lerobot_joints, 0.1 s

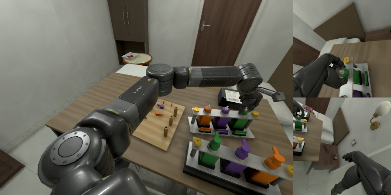R joints 15 119 15 121 108 -67 38, 365 -335 1190, 0 0 -100, 100 0 0, 96, tips 15 -12 123, 21 106 124, 4 106 125, -13 107 122, -28 104 102. L joints 92 28 -88 69 70 -60 33, 661 141 981, 0 1 -100, -98 22 1, 25, tips 15 -27 125, 24 -68 126, 6 -67 126, -10 -40 63, -21 -39 57. Torso joints 293. Base. Head 54 37. Camera 63 70 1396, 44 65 -62, 81 -59 -3
{"right_j1.pos": 14.7, "right_j2.pos": 119.2, "right_j3.pos": 15.0, "right_j4.pos": 121.3, "right_j5.pos": 107.7, "right_j6.pos": -66.6, "right_j7.pos": 37.8, "right_grip.pos": 100, "right_thumb_x.pos": 15.0, "right_thumb_y.pos": -12.1, "right_thumb_z.pos": 123.1, "right_index_x.pos": 21.1, "right_index_y.pos": 105.7, "right_index_z.pos": 124.2, "right_middle_x.pos": 4.0, "right_middle_y.pos": 106.3, "right_middle_z.pos": 125.3, "right_ring_x.pos": -12.5, "right_ring_y.pos": 106.7, "right_ring_z.pos": 121.6, "right_little_x.pos": -28.2, "right_little_y.pos": 104.4, "right_little_z.pos": 102.2, "left_j1.pos": 91.9, "left_j2.pos": 27.9, "left_j3.pos": -88.3, "left_j4.pos": 68.7, "left_j5.pos": 69.6, "left_j6.pos": -59.6, "left_j7.pos": 33.0, "left_grip.pos": 27, "left_thumb_x.pos": 15.2, "left_thumb_y.pos": -27.0, "left_thumb_z.pos": 124.8, "left_index_x.pos": 23.8, "left_index_y.pos": -67.9, "left_index_z.pos": 125.7, "left_middle_x.pos": 6.2, "left_middle_y.pos": -66.9, "left_middle_z.pos": 125.9, "left_ring_x.pos": -10.2, "left_ring_y.pos": -40.1, "left_ring_z.pos": 63.3, "left_little_x.pos": -21.1, "left_little_y.pos": -39.1, "left_little_z.pos": 57.0, "t1.pos": 293.5, "forward.pos": 0.0, "left.pos": 0.0, "turn_left.pos": 0.0, "pan.pos": 54.0, "tilt.pos": 37.1}

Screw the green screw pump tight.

{"right_j1.pos": 14.7, "right_j2.pos": 119.2, "right_j3.pos": 15.1, "right_j4.pos": 121.3, "right_j5.pos": 107.8, "right_j6.pos": -66.6, "right_j7.pos": 37.8, "right_grip.pos": 100, "right_thumb_x.pos": 14.9, "right_thumb_y.pos": -12.0, "right_thumb_z.pos": 123.1, "right_index_x.pos": 21.1, "right_index_y.pos": 105.6, "right_index_z.pos": 124.3, "right_middle_x.pos": 3.9, "right_middle_y.pos": 106.3, "right_middle_z.pos": 125.3, "right_ring_x.pos": -12.6, "right_ring_y.pos": 106.7, "right_ring_z.pos": 121.6, "right_little_x.pos": -28.2, "right_little_y.pos": 104.3, "right_little_z.pos": 102.2, "left_j1.pos": 88.7, "left_j2.pos": 28.3, "left_j3.pos": -82.0, "left_j4.pos": 61.7, "left_j5.pos": 85.5, "left_j6.pos": -57.1, "left_j7.pos": -2.0, "left_grip.pos": 11, "left_thumb_x.pos": 13.2, "left_thumb_y.pos": -36.0, "left_thumb_z.pos": 122.8, "left_index_x.pos": 22.8, "left_index_y.pos": -62.3, "left_index_z.pos": 124.7, "left_middle_x.pos": 6.3, "left_middle_y.pos": -62.4, "left_middle_z.pos": 124.6, "left_ring_x.pos": -10.2, "left_ring_y.pos": -40.2, "left_ring_z.pos": 61.1, "left_little_x.pos": -20.5, "left_little_y.pos": -40.1, "left_little_z.pos": 54.9, "t1.pos": 293.5, "forward.pos": 0.0, "left.pos": -0.1, "turn_left.pos": 0.0, "pan.pos": 54.0, "tilt.pos": 37.1}
